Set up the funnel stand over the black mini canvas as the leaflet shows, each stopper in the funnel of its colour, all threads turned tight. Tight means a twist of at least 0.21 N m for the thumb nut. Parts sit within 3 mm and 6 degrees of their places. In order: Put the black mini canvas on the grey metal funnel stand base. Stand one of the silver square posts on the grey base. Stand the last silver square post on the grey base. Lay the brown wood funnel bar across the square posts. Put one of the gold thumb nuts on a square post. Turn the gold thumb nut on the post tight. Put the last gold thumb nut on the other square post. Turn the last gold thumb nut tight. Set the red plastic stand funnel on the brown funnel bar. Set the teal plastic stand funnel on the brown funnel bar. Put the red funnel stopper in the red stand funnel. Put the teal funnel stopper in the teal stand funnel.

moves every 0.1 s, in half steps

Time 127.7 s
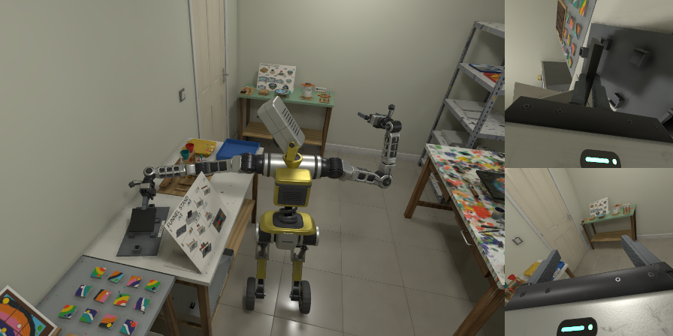C533 R670664653472509595595514527110e684729583 L368761541505545411498589545013e436734604

L500524500
L500522500
L500518500500500500528
L501510497
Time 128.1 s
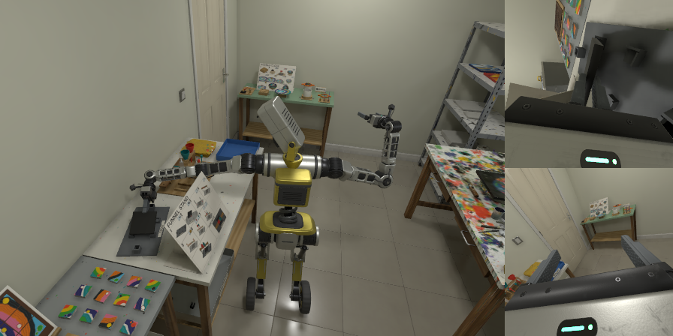C533 R670664653472509595595514527110e684729583 L368765541505544410498590544013e436735603

L501502497500500500540
L501498496500500500523
L498498494500500500527
L499498492
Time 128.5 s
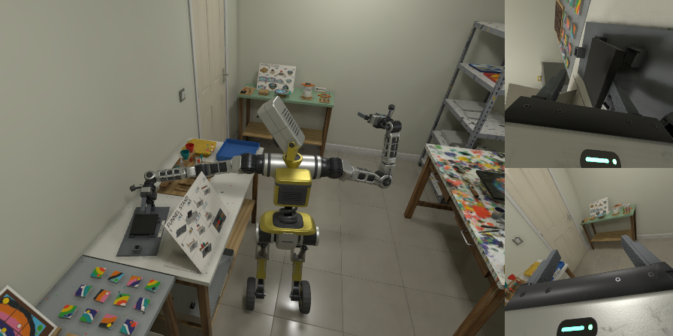C533 R670664653472509595595514527110e684729583 L368766541505544410498590544078e436735602

L501498491500500500522
L501500491
L501502489
L499506492
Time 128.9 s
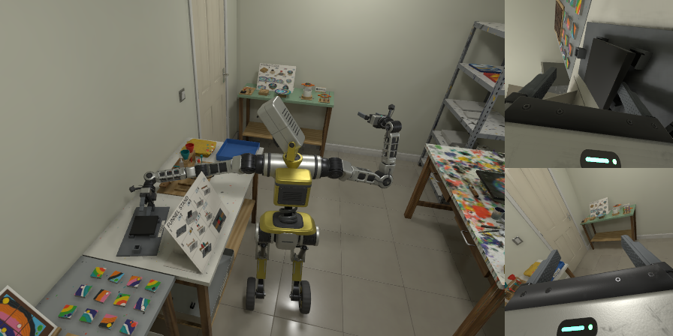C533 R670664653472509595595514527110e684729583 L368766538505544411498590544110e436736602

L501510496
L500512500
L501510502
L501506502
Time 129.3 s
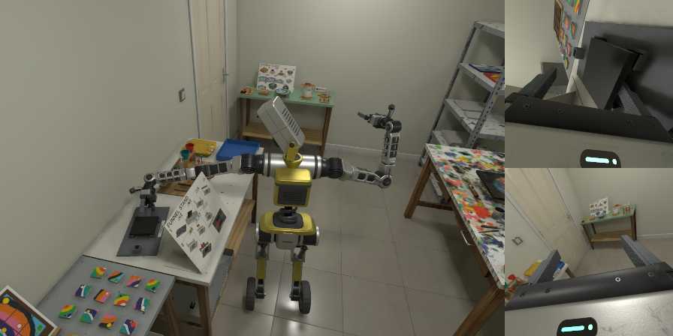C533 R670664653472509595595514527110e684729583 L368768538505544410498590544110e436736601

L500506500
hold
hold
hold
L499502509
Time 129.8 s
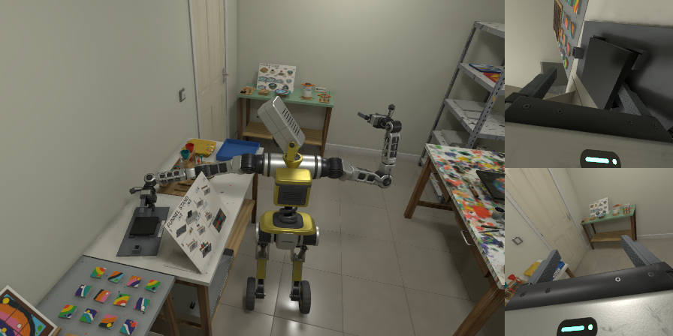C533 R670664653472509595595514527110e684729583 L368768538505544410498590544109e436736601

L498500521
L498488534
L498468539
L499440536501500502500
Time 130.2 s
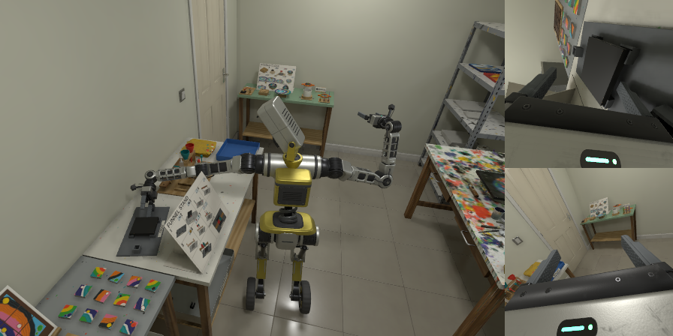C533 R670664653472509595595514527110e684729583 L368767543505544410498590544110e437735604

L505418534503500501460e505480536
L515408541509502501460
L525410553516504503460
L535420564521508506481
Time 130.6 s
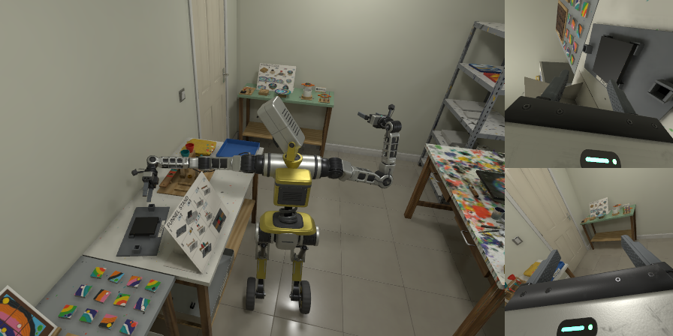C533 R670664653472509595595514527110e684729583 L370749552503549413497587549070e440730615

L541428571523508505500
L545436576525508505500
L547444582527510506500
L551456589530510507500e548474558
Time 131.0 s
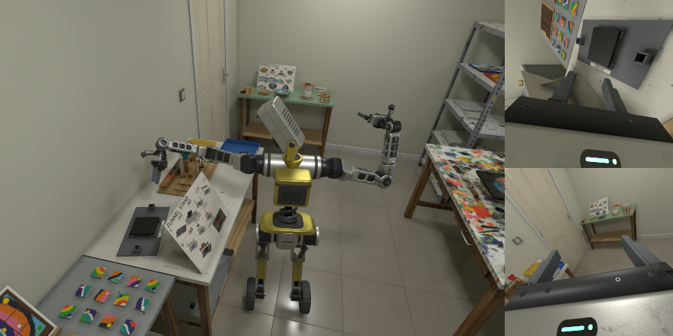C533 R670664653472509595595514527110e684729583 L380733570493566425498575566051e449722630

L553468594530510507500e554472556
L554480596532510507500e559472555
L557490600533512506500
L557496601533512506500
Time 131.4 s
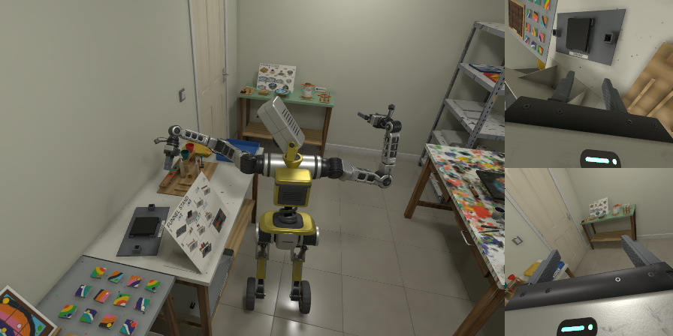C533 R670664653472509595595514527110e684729583 L392727591483581444500557582051e462716642

L557500601532510507500
L557506601532510509500
L558512603534512508500
L557518601533512506500
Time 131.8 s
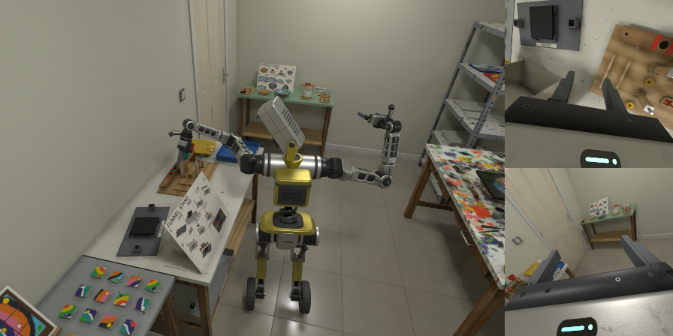C533 R670664653472509595595514527110e684729583 L405728614474591467505535594051e480713651

L557524600533512506500
L556534598532510507500e584514513
L554544596532510507500e584524507
L544552587527510506500e578532501
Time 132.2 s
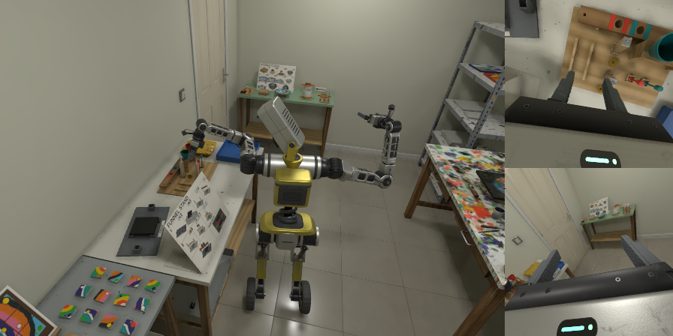C533 R670664653472509595595514527110e684729583 L417735635467594493512512599051e498715654

L534556573523508505500
L515562548516506503500
L498564526509504501500
L483564512
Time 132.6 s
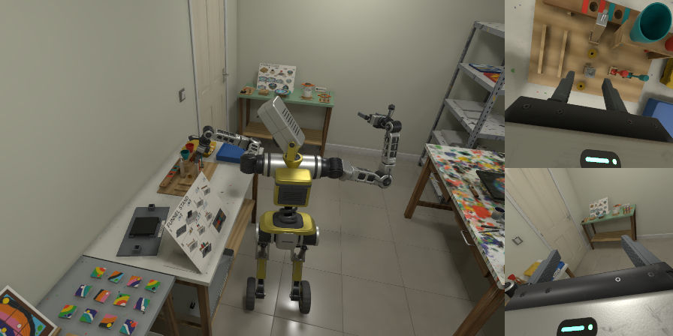C533 R670664653472509595595514527110e684729583 L421747646464593505516501599051e508722653

L479564507
L480558502
L484548501
L490528501
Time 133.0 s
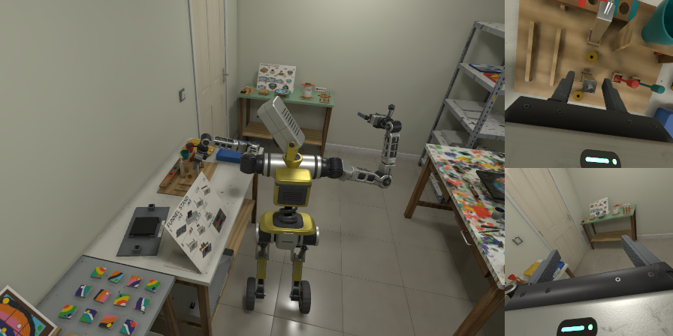C533 R670664653472509595595514527110e684729583 L417761647464593506517500599051e506728651

hold
hold
hold
L497500499500500500489
L497500499500500500460
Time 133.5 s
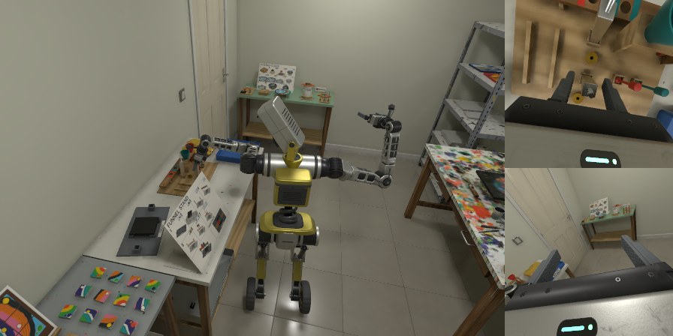C533 R670664653472509595595514527110e684729583 L417762647464593506517500599051e505729651

hold
hold
hold
L500496500
L500482500
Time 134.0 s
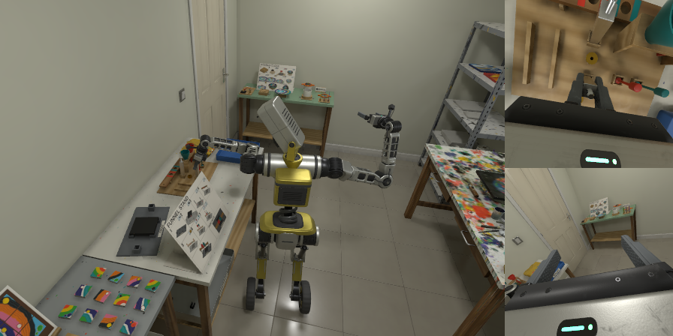C533 R670664653472509595595514527110e684729583 L416762647464593506517500599020e505729651

L500464500
L500452500
L500444500
L500434500
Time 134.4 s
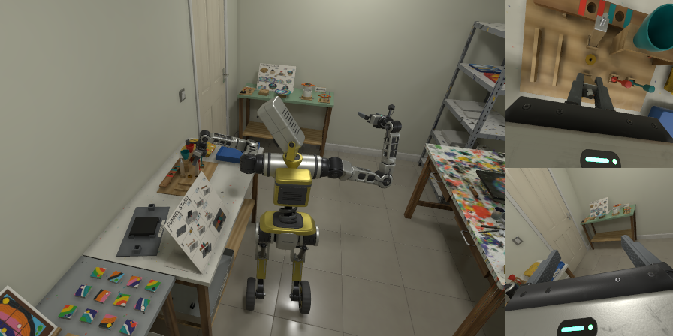C533 R670664653472509595595514527110e684729583 L416754647464593506517500599020e504724653

L500428500
L500440500
L500456500
L500476500
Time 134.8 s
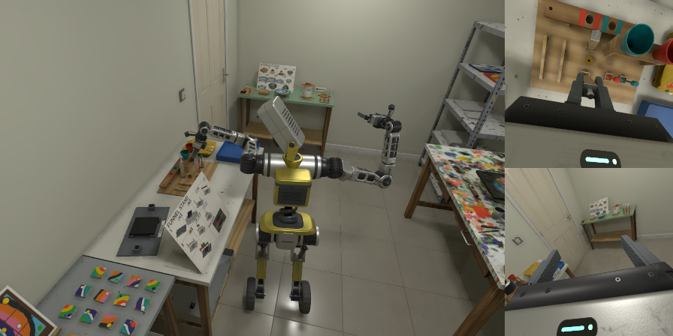C533 R670664653472509595595514527110e684729583 L416740647464593506517500599020e502717654

hold
hold
hold
R500496500 L500496500
R500482500e500482500 L500482500e498484501
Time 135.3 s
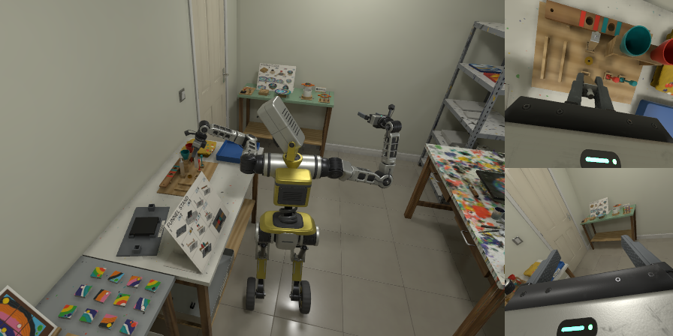C533 R670664653472509595595514527110e684728583 L416739647464593506517500599020e501716654

R500466500e500466500 L500464500e498466501
R501454497e501454497 L500452500e498456501
R502450499e503448497 L500450500e498454501
R500452500e501452497 L500454500e498456501
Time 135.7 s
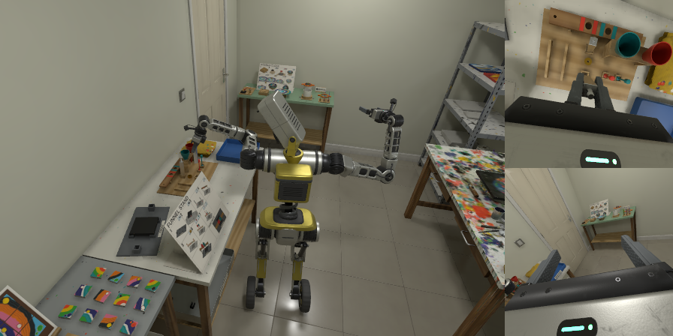C533 R670654653472509595595514527110e685719582 L416729647464593506517500599020e501707654

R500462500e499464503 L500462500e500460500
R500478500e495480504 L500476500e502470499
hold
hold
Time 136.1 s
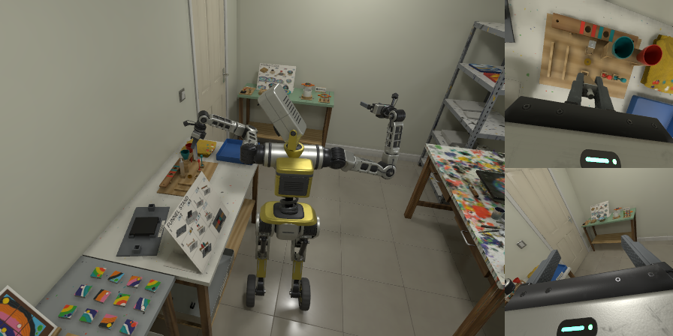C533 R670649653472509595595514527110e684714583 L416724647464593506517500599020e501701654

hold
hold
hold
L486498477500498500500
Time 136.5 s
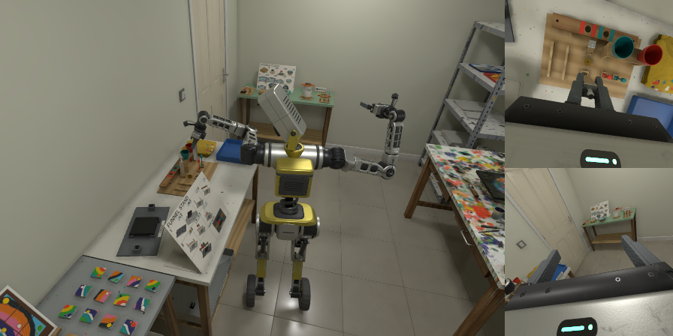C533 R670649653472509595595514527110e684714582 L416724647464593506517500599020e501701654

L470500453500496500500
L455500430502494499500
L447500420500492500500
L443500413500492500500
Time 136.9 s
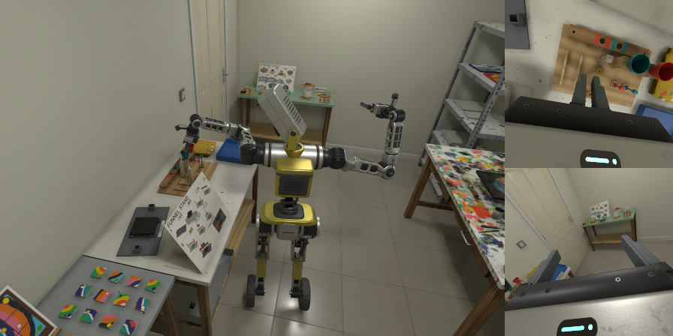C533 R670649653472509595595514527110e684714582 L407724634464593505513500599011e490700653

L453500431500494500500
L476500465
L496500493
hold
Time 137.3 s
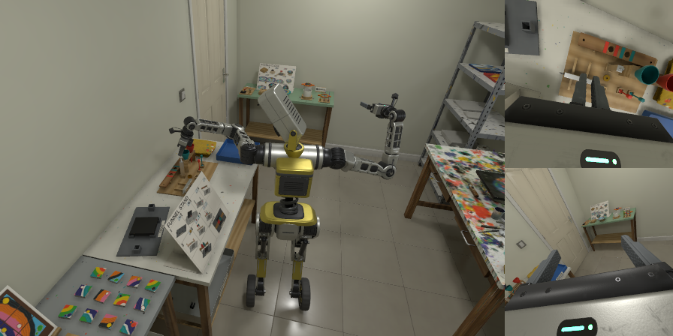C533 R670649653472509595595514527110e684714582 L401724625464593504510500599011e482698652

L501504497501496497534
L501518489509486489500
L505532482516476478500
L507546475524464469500
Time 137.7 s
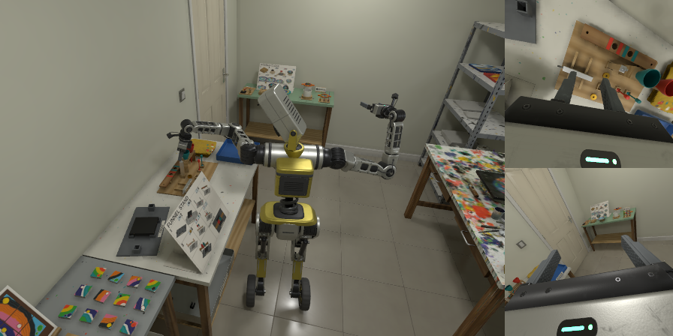C533 R670649653472509595595514527110e684714582 L402729622474596508497491600045e478696651

L507556470528456462500
L508560466529452459500
L508558466531450459500e432452463
L509558468531450459500
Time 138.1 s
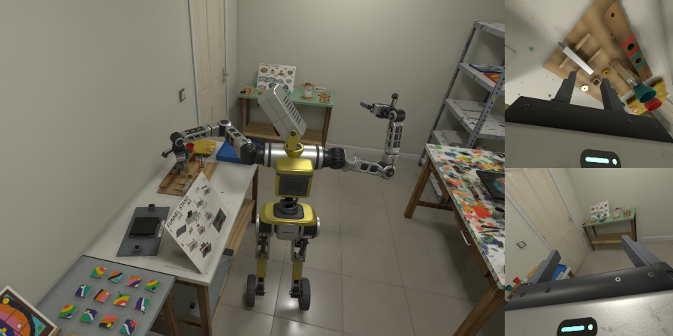C533 R670649653472509595595514527110e684714582 L404742615498597526456476587045e465689645

L507556470531452459500e424470444
L505556469531452459500e419470431
L503556470531452459500e421480424
L503554470529452459500
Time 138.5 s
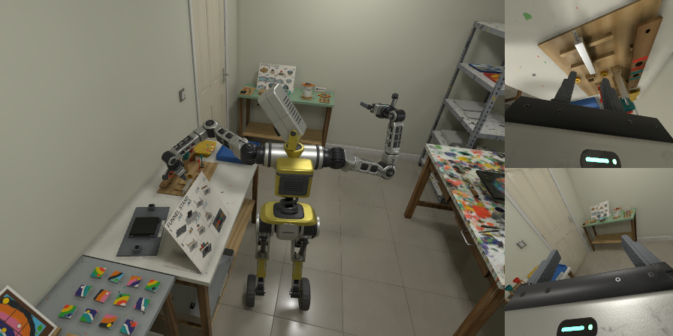C533 R670649653471509595595514527110e684714583 L405753609513587547425478563045e448683630

L503552470529452459500
L501552470530452461500
L499546471526456464500
L499534477521468472500
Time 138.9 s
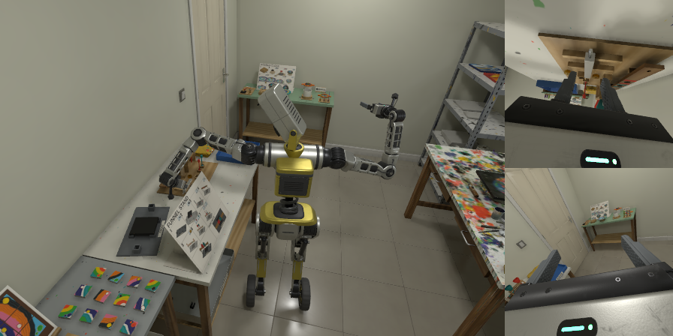C533 R670649653471509595595514527110e684714583 L405765602516568571404495526045e435687612

L500522485513478481500
L500510494
hold
hold
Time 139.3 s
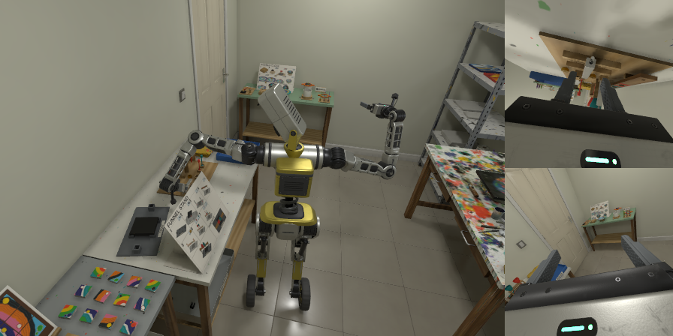C533 R670649653472509595595514527110e684714583 L405767601515565575402500519045e432688606

L501510508500500500500
L504522518
L503526524
L503526524
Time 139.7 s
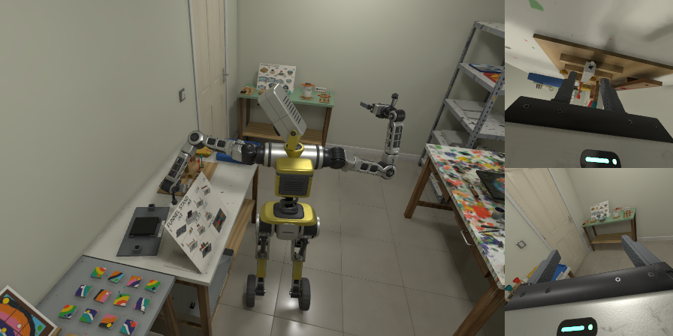C533 R670649653472509595595514527110e684714583 L405771604515564575402500519045e432689606

L505526522
L505524522
L505524522500498500500
L504522518
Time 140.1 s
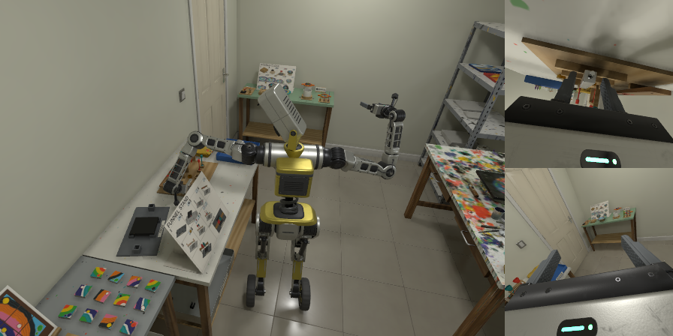C533 R670649653472509595595514527110e684714583 L406777610514564575402500518045e432689605

L501512510
hold
hold
hold
L501500502
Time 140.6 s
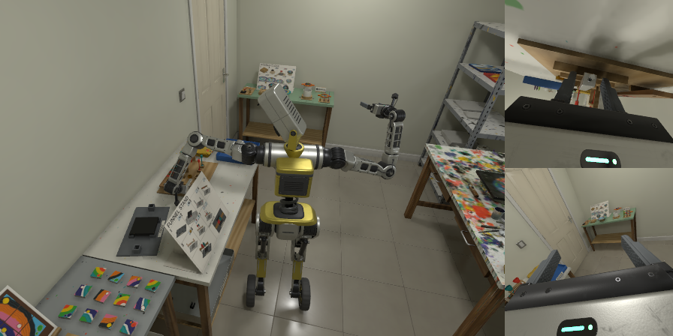C533 R670649653472509595595514527110e684714583 L406778611514564575402500518045e432689605

L501500502500500500492
L501500504
L501500504500500500475
hold
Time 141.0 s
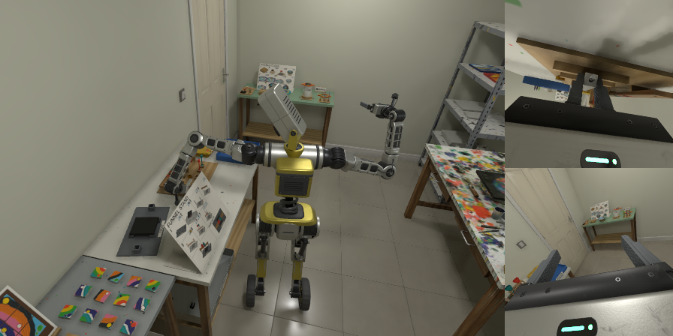C533 R670649653472509595595514527110e684714583 L407778611514564575402500518020e432689606

hold
hold
L500496500
L500476500
L500452500
